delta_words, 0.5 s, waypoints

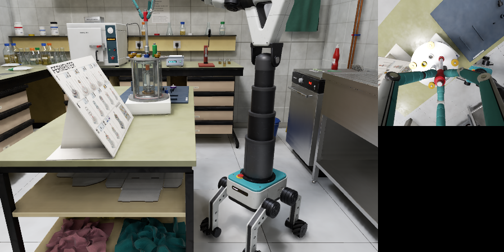R -191 -83 1352, -1 100 -2, 95 2 31, 14, tips 0 -15 199, 11 6 198, -11 6 198. Base. Camera 1157, 0 30 95, 100 0 0

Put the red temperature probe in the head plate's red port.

R right 1 down 19 tipaway 0 close 14t500517495i479487490m521485490
